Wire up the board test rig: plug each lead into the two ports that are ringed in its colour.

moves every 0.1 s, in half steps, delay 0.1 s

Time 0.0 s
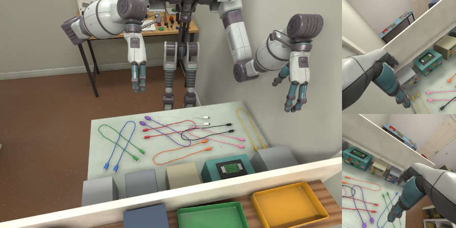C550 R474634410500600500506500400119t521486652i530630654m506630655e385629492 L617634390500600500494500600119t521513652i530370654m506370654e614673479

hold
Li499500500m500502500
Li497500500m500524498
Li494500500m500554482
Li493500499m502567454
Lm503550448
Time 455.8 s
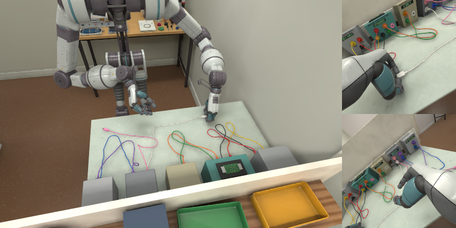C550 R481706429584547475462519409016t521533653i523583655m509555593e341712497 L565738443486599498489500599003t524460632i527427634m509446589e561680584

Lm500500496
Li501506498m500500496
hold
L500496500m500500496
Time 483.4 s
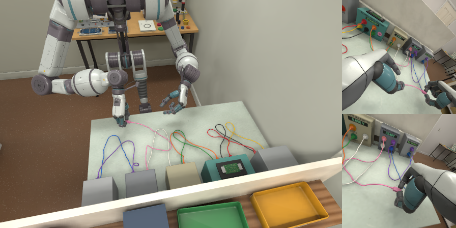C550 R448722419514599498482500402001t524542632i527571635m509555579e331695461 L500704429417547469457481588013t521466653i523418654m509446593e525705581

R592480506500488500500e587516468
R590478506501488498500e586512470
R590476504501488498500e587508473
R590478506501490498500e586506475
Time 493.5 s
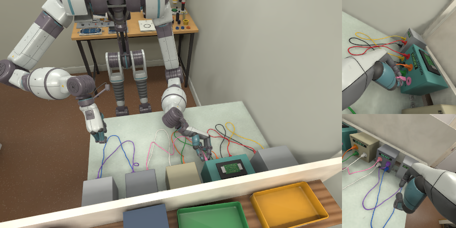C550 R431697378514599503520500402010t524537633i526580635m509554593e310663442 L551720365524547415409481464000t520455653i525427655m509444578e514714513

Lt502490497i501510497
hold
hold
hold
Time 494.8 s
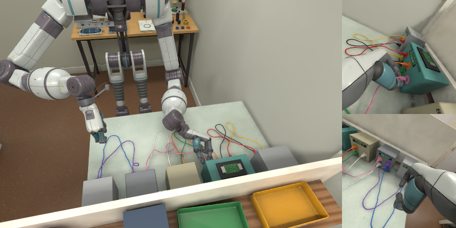C550 R430697378514599503520500402010t524537633i526580635m509554593e310663442 L552720362524552418408484463000t520456653i524427655m509445578e514713509

hold
hold
Lt503487496i502513496m500500501
Lt502485496i502515495
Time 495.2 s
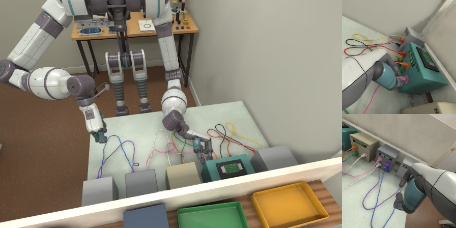C550 R431697379514599503520500402010t524537633i526580635m509554593e310663442 L552720362524552418408484463000t520456653i524427655m509445578e513712508

Lt503483495i503517494
Lt503481494i503519493
L501502498493500502500t504477491i504524490
L500504500480500503500t504476491
L500506500469500503500e499508532
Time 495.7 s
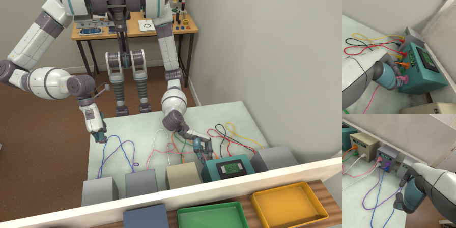C550 R431697379514599503520500402010t524537633i526580635m509554593e310663442 L552720362524550417408483464000t520455653i524428655m509444579e513712508

L500506500466500504500
L500502496471498504500t504482494i503518494m500499499
L499500491479498505500t504481493i503519493
L499498487485500505500t505478493i504522492
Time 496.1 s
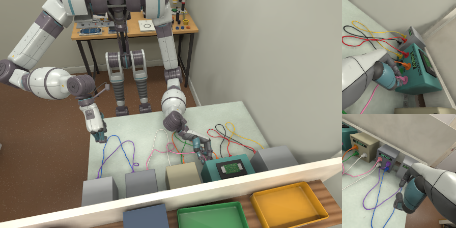C550 R431697379514599503520500402010t524537633i526580635m509554593e310663442 L552720361523533408409473467000t519455653i524427655m509444578e512714514

L497498484492500505500t505476491i504524490
L499500485497500507500
L499498485499500508500t507477492
L499498485
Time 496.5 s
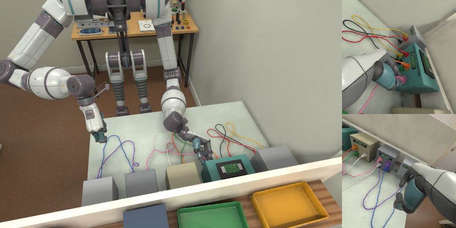C550 R431697379514599503520500402010t524537633i526580635m509554593e310663442 L552720360522529407411468468000t516454652i524427655m509444578e510714514

L499500485500502500500
L499500485500502496500
hold
hold
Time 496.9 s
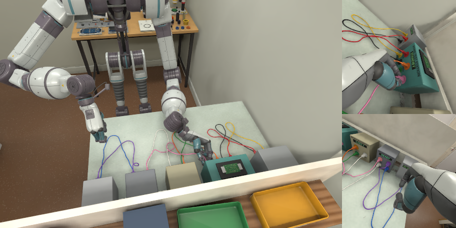C550 R431697379514599503520500402010t524537633i526580635m509554593e310663442 L552720360522529407411468468000t516453652i524426655m509443578e510714513

L500500489
L500500494
L501500496
L501500498
L500500500
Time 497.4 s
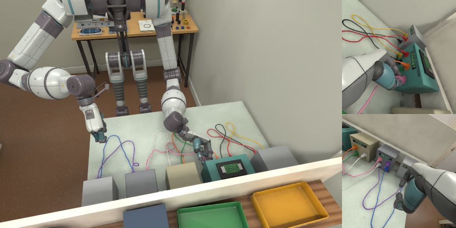C550 R430697379514599503520500402010t524537633i526580635m509554593e310663443 L552720360522529407411468469000t516453652i524427655m509443578e510714514

Li504524491m500501501
Lt507485495i503518494m500500502
Lt506499499i501505498m500501506
Lt505508501i499496500m500501512
Lt505509501i499494500m500501507
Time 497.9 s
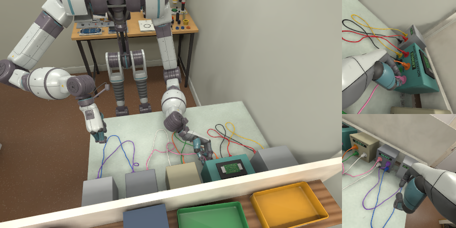C550 R430697379514599503520500402010t524537633i526580635m509554593e310663443 L552720360522529407410468469000t517454652i524426655m509444580e511715514

Lt504508501i499494500m500500505
Lm499500505
L500500500t500501500i500499500m499500506
Lm499499507
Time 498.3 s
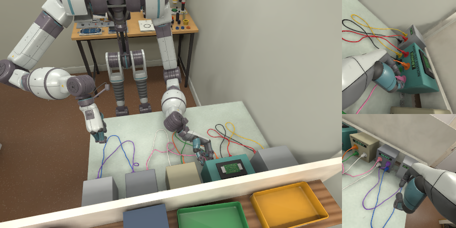C550 R430697379514599503520500402010t524537633i526580635m509554593e310663443 L552720360522529407410468469010t522464653i523421655m509445589e511715514

Lt499499500i500501500m500500506
Lm500500504
hold
Lm500500501
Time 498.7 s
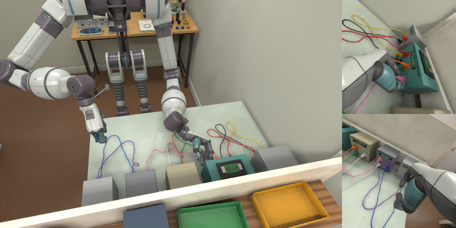C550 R430697379514599503520500402010t524537633i526580635m509554593e310663443 L552720360522529407410468469009t521463653i523421655m508446597e510715514

Lm500501500
L498492506e507500505
L496480518m500501499e508500514
L494466532e507504526
L491454546m500500498e504506536
L487452563t500503500i499497500m500500498e503508550
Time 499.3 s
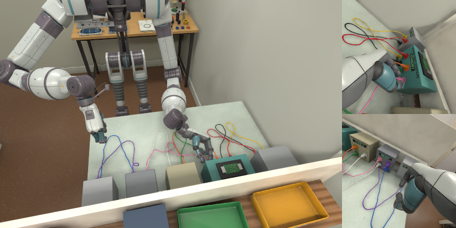C550 R431697378514599503520500402010t524537633i526580635m509554593e310663443 L551716363522529407410468469008t521463653i523421655m508447596e512715517

L483454581t500506500i499493500e501508566
L480464589t500507500i499493500m500500498e499508577
L480474587m500499498e498506578
L483480573e498504568
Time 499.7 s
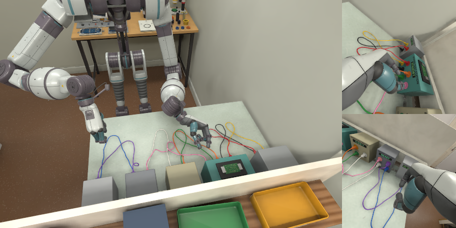C550 R430697379514599503520500402010t524537633i526580635m509554593e310663443 L548708379522529407411468469016t521468653i523416655m508446594e512716529

L486486559e497502554
L492494540e497500537
L495496519
hold
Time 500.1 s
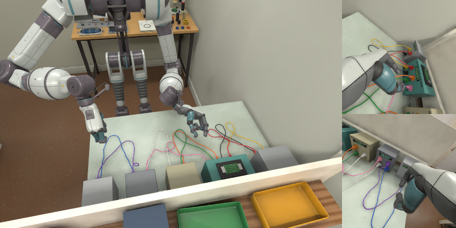C550 R430697379514599503520500402010t524537633i526580635m509554593e310663443 L545704391522529407411468469019t521470653i522414655m508445593e511717541

hold
hold
hold
hold
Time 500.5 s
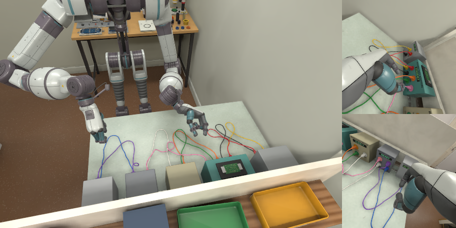C550 R430697378514599503520500402010t524537633i526580635m509554593e310663443 L545704392522529407411468469020t521470653i522414655m508445593e511717541

hold
hold
hold
hold
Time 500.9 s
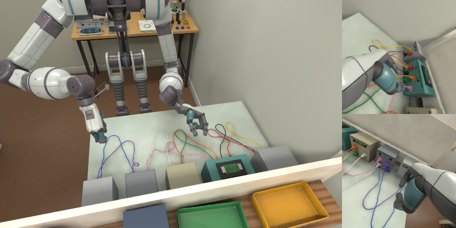C550 R430697379514599503520500402010t524537633i526580635m509554593e310663443 L545704392522529407411468469020t521470653i522414655m508445593e511717541

hold
hold
hold
hold
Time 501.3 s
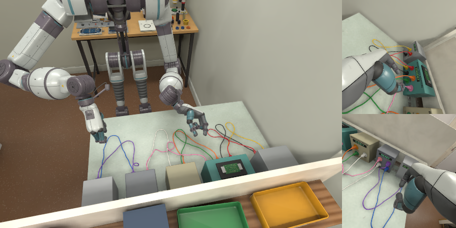C550 R430697379514599503520500402010t524537633i526580635m509554593e310663443 L545704392522529407411468469020t521470653i522414655m508445593e511717541

done
